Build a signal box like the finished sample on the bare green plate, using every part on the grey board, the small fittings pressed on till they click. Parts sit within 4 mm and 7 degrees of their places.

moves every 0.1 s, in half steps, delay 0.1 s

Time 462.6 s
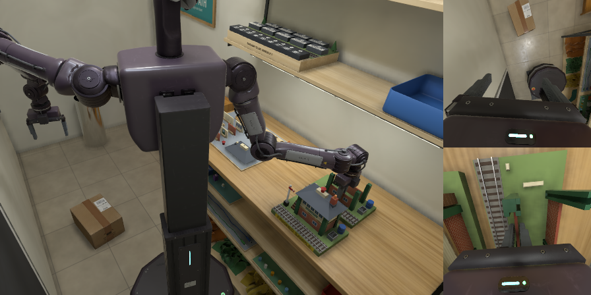C537 R633726477500600501581499559020e547670484 L325696523500600500595500530110e339578466

hold
R499496499
R499482499
R499464499
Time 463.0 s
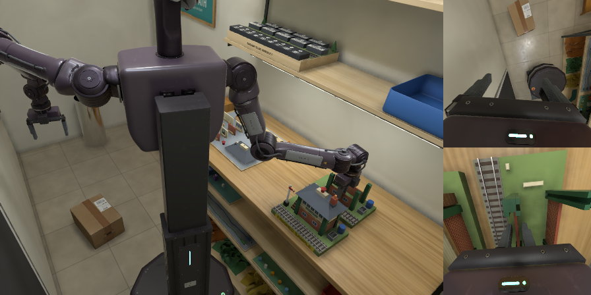C537 R633724477500600501581500559020e546670485 L325696523500600500595500530110e339578466

R500438500
R500420506500504500500
R495420524500512497500
R488428543500520494500
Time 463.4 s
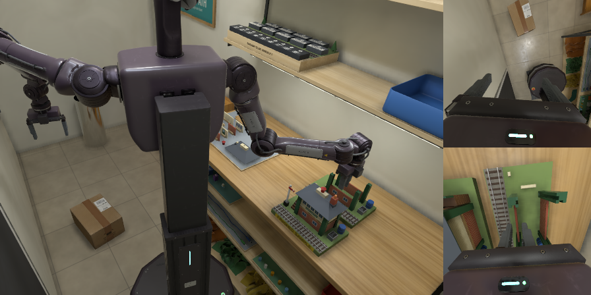C537 R632709480501600501583498556020e547669492 L325696523500600500595500530110e339578466

R482446563502526493500
R478464574503532492500
R475484577503536492500
R474498575505536490500
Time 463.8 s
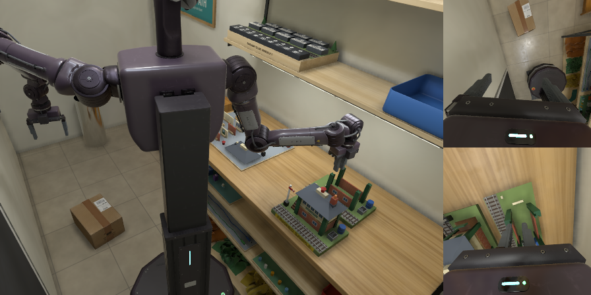C537 R628700496508600501594492534020e540672499 L325696523500600500595500530110e339578466

R473508574507534490500
R471510572510534493500
R470510571510534493500
R470508568512534492500
